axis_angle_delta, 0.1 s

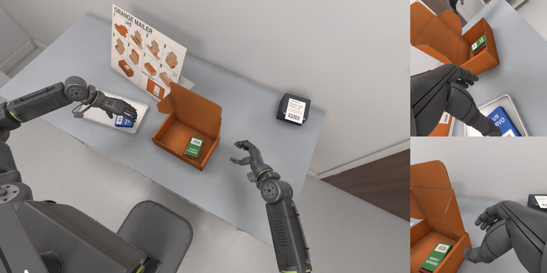R 524 -211 172, -3 77 -64, 99 12 9, 44, tips 13 11 104, 18 67 106, 3 68 105, -10 68 102, -24 70 92. L 459 266 105, 4 -1 -100, -36 93 -2, 81, tips 13 11 103, 18 -89 104, 3 -89 105, -10 -90 102, -24 -88 86. Base. Camera 265 -208 851, 35 16 -92, 47 -88 2

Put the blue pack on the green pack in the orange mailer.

right position: 0.0 0.0 0.0; rotation: -0.14 0.98 0.13 0.1; gripper: 4.5; thumb: 0.0 0.0 0.0; index: 0.0 0.0 0.0; middle: 0.0 0.0 0.0; ring: 0.0 0.0 0.0; little: 0.0 0.0 0.0
left position: 1.0 3.8 -2.8; rotation: 0.08 0.48 0.87 3.8; thumb: 0.0 -0.1 0.1; index: 0.0 0.0 0.0; middle: 0.0 0.1 0.1; ring: 0.0 0.0 0.0; little: 0.0 0.0 0.0
base: 0.0 0.0 0.0
